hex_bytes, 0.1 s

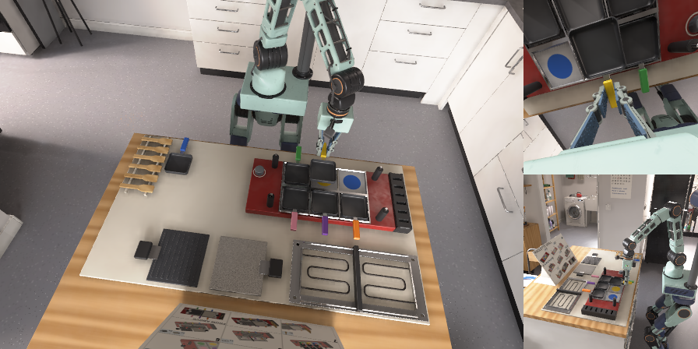R 241 788 656, -1 100 0, -99 -1 12, 16. Base. Camera 892, 3 82 57, 100 -4 0

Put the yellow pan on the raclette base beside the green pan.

7E97D6828800800800EFC800800800
